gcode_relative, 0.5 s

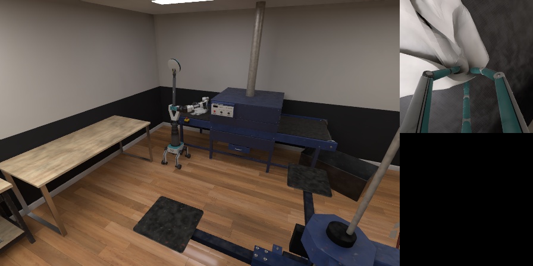R 817 -332 902, 37 -6 -93, 31 -93 19, 34, tips 0 -27 204, 16 9 203, -21 13 203. Base. Camera -2805 -1746 2251, 82 36 -44, 40 -92 0

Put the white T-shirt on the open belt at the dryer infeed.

G91 G1 X-3.9 Y1.7 Z20.3 A0.0 B0.1 C0.8 S174.9
M100 (thumb) 0.0 -50.7 -10.3
M100 (index) 35.7 20.7 -5.2
M100 (middle) -36.1 20.9 -5.0
